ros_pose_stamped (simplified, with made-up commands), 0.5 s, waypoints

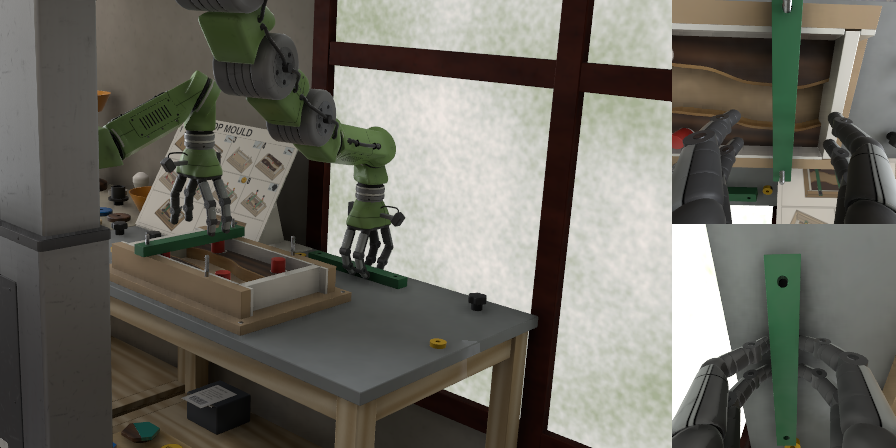R 603 -54 797, 1 0 -100, -100 -1 -1, 25, tips 18 -20 146, 18 21 146, -18 21 146, -18 -20 146. L 342 170 896, 1 0 -100, 0 100 0, 100, tips 18 58 151, 18 -58 150, -18 -58 150, -18 58 150. Base. Camera -748 -1203 1333, 71 66 -24, 68 -73 4
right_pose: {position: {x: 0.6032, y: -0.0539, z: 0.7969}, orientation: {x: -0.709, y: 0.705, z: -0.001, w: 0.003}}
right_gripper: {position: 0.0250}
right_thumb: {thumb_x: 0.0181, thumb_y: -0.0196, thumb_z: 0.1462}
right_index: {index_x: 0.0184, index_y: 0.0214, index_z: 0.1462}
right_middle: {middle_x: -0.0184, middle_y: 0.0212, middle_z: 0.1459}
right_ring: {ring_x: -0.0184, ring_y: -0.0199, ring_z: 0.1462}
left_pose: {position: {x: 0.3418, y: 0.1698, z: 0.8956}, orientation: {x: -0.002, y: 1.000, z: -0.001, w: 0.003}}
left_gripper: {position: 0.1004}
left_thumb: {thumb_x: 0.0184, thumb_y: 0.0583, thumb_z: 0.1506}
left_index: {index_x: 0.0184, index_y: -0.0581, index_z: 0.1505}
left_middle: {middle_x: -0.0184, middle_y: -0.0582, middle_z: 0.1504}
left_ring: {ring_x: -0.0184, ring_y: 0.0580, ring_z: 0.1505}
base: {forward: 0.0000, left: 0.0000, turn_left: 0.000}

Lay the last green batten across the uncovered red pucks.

right_pose: {position: {x: 0.6034, y: -0.0538, z: 0.7970}, orientation: {x: -0.709, y: 0.705, z: -0.001, w: 0.003}}
right_gripper: {position: 0.0102}
right_thumb: {thumb_x: 0.0181, thumb_y: -0.0105, thumb_z: 0.1428}
right_index: {index_x: 0.0184, index_y: 0.0082, index_z: 0.1418}
right_middle: {middle_x: -0.0184, middle_y: 0.0081, middle_z: 0.1415}
right_ring: {ring_x: -0.0184, ring_y: -0.0080, ring_z: 0.1422}
left_pose: {position: {x: 0.3417, y: 0.1697, z: 0.8956}, orientation: {x: -0.002, y: 1.000, z: -0.001, w: 0.004}}
left_gripper: {position: 0.1261}
left_thumb: {thumb_x: 0.0184, thumb_y: 0.0755, thumb_z: 0.1468}
left_index: {index_x: 0.0184, index_y: -0.0742, index_z: 0.1469}
left_middle: {middle_x: -0.0184, middle_y: -0.0743, middle_z: 0.1468}
left_ring: {ring_x: -0.0184, ring_y: 0.0738, ring_z: 0.1469}
